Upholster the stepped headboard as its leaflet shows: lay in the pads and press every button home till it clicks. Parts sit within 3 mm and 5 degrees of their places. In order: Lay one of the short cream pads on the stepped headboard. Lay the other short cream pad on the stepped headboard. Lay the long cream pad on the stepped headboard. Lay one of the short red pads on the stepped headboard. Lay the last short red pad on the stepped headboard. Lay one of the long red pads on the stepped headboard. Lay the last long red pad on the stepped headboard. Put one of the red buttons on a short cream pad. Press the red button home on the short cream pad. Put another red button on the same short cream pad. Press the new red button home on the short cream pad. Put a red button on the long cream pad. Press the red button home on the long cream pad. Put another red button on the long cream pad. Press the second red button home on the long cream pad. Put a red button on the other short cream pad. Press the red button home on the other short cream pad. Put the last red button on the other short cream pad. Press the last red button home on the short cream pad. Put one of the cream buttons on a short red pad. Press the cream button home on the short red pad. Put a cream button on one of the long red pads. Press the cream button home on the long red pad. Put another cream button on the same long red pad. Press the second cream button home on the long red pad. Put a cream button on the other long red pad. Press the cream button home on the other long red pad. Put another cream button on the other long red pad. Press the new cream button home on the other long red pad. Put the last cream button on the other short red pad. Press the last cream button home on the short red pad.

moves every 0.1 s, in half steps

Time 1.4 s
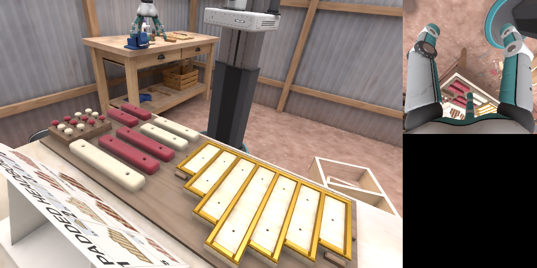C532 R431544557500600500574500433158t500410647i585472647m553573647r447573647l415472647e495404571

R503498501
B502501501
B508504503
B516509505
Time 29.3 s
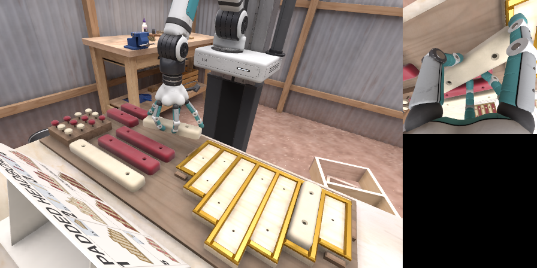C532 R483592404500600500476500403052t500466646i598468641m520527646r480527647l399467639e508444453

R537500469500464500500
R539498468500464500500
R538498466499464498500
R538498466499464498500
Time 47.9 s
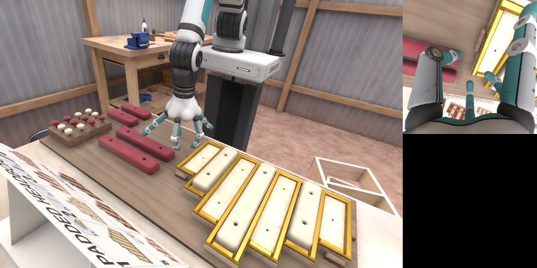C532 R490593388501600499531499405066t500459647i609465633m524534647r476533647l388463629e511448444

R419500573501532502500
R418500572501530502500
R416498570501530502500
R418498572501530502500
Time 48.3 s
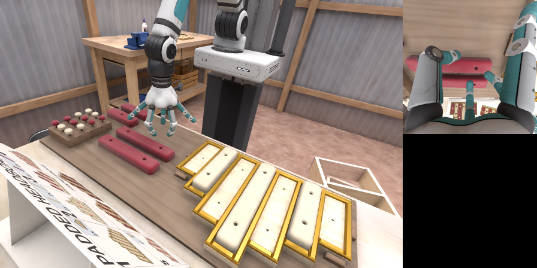C532 R472593403500600500507500400066t500459647i609465633m524534647r476533647l388463629e502446452

R418498572500530500500
R419500570500530500500
R418500572501530502500
R418500572501532502500
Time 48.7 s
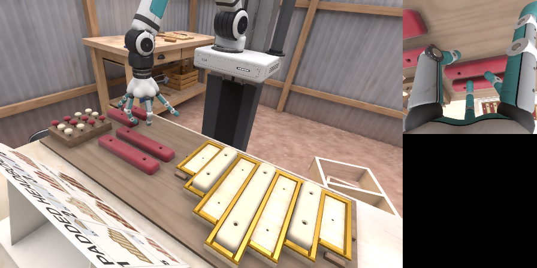C532 R453593419500600499484499401066t500459647i609465633m524534647r476533647l388463629e493446460

R418500572501532502500
R418500572503530501500
R418500572502530499500
R423506566500528500500
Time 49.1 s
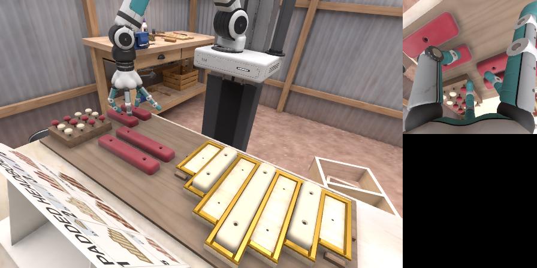C532 R435593435501600500460500408066t500459647i609465633m524534647r476533647l388463629e484448467

R432514560501526502500
R448520545501520502500
R470524524501510502500
R488520510501504502500
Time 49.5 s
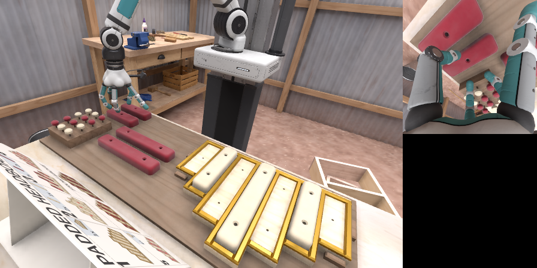C532 R424596444500600500448500415066t500459647i609465633m524534647r476533647l388463629e477452471

hold
hold
R498500501
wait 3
R497500499
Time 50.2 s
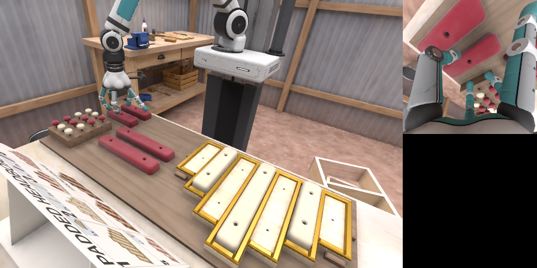C532 R423598445500600500447500415066t500459647i609465633m524534647r476533647l388463629e476453471

hold
R498502501
hold
hold
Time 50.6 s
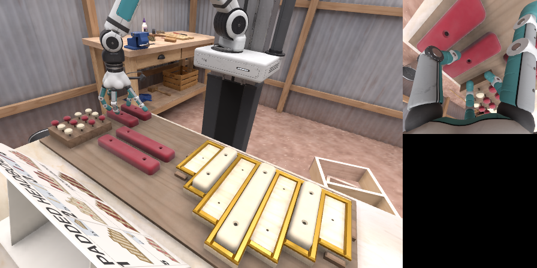C532 R423598445500600500447500415066t500459647i609465633m524534647r476533647l388463629e476453470

R498518501
R498538501
R499542503
R499534503
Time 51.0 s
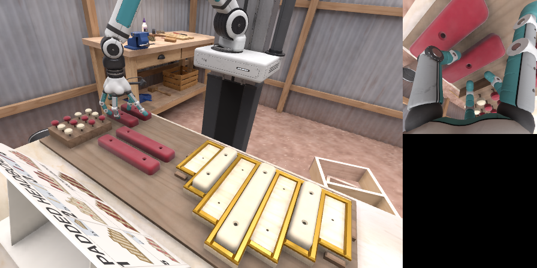C532 R423605445500600500447500415066t500459647i609465633m524534647r476533647l388463629e473457469

R498524501
R500514500
hold
hold
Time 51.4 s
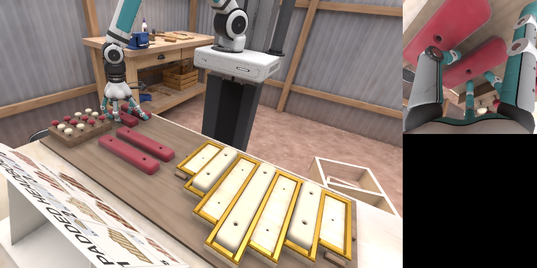C532 R423608445500600500447500415066t500459647i609465633m524534647r476533647l388463629e471459468

Rt500502500m499498500r501498500
Rt500505500m497495500r503496500
Rr503496500
Rt500505500m497495500r503496500
Rt500501500m499499500r500499500
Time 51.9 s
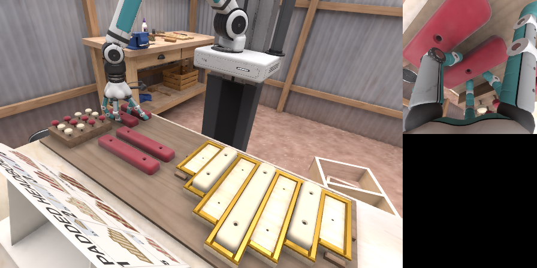C532 R423608445500600500447500415055t500464647i609465633m521529647r479529647l388463629e471459468

Rt500504499i503499497m497497499r502497499l501501501
Rt500507497i500500499m496494497r504495497l505502505
Rt500510497i497501503m495493497r505493497l506502505
Ri495502504l506502505
Rt500509497i495501504l506502505
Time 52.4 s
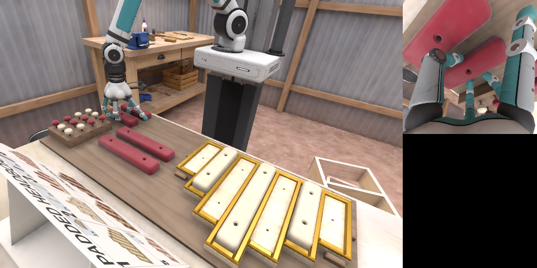C532 R423608445500600500447500415052t500466646i605466636m520528646r481527646l394465635e471459468

Ri496501503m496493498l506502505
Ri495501503l506502504
Ri497501502l505502503
R498496501
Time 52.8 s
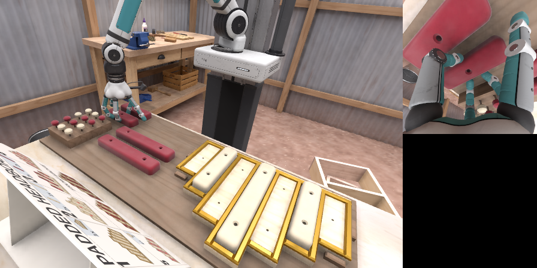C532 R423608445500600500447500415052t500466646i599468640m520528646r480528646l401468640e471459468

R499480503i497501502l506502503
R501458502l507502504
R508440497500498500500
R520434487500494500500i498501501m497493497l506502503
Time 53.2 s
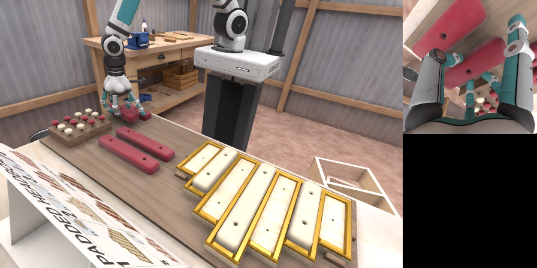C532 R424600444499600500447500415052t500466646i597468642m520528646r481528646l407470643e476453470

R546448468499488498500
R573470451499480498500
R587488442502476499500i498501501r503493499
R588496441502476499500
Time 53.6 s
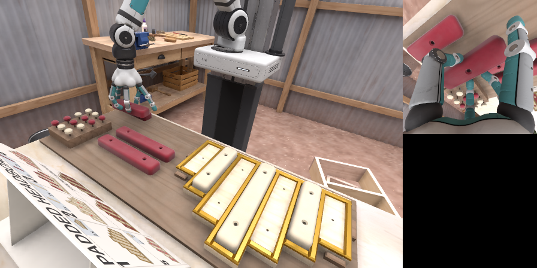C532 R439592434499600500459500409052t500466646i595469643m520527646r481527646l411471645e487446467

R587500442499478498500
R588500444499478498500i497501501m497493498
R588500444499476498500
R587500442499476498500
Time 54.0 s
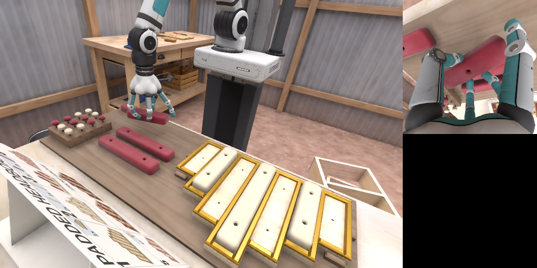C532 R459592421499600500476500403052t500466646i592470644m520527646r481527647l411471645e496444461

R587500442499476498500i497501501r502493497
R588500441499476498500
R588498441499476498500
R587498442499478498500
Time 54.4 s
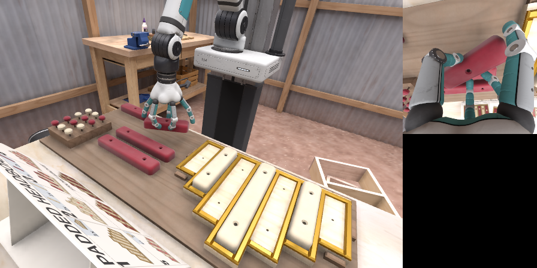C532 R476592410499600501492500400052t500466646i589471645m520527646r480527646l411471645e506443454

R587500442499478498500
R587500442499476498500
R587498442499476498500
R588498441499476498500
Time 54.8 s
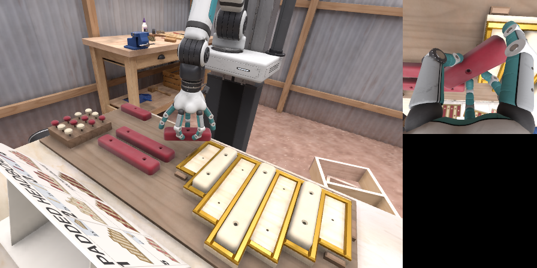C532 R499592395499600501513501401052t500466646i589471645m520527646r480527646l411471645e516444448

R588498441499476498500
R587500442499476498500
R587498442499478498500
R588498444499478498500
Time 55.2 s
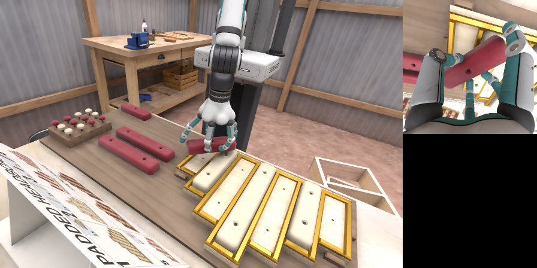C532 R516592383499600500529501404052t500466646i589471645m520527646r480527646l411471645e525448442

R588498441499476498500
R587500442499476498500
R587498442499476498500
R588498444499476498500
